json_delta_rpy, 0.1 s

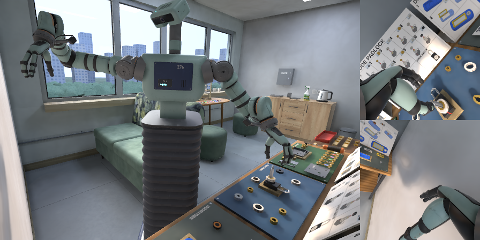R 357 -431 399, 0 0 -100, 100 0 0, 81, tips 13 -10 103, 18 89 104, 3 90 105. L 367 399 129, 1 -1 -100, -78 -63 0, 44, tips 12 -11 104, 20 -67 105, 5 -67 105. Base. Camera 989 58 421, -97 -2 -25, -3 100 4

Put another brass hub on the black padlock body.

{"right": {"position": {"x": 0.4, "y": 0.0, "z": -0.1}}, "left": {"position": {"x": 18.0, "y": -2.0, "z": -5.6}, "rotation": {"roll": -0.1, "pitch": 0.3, "yaw": 8.5}}}
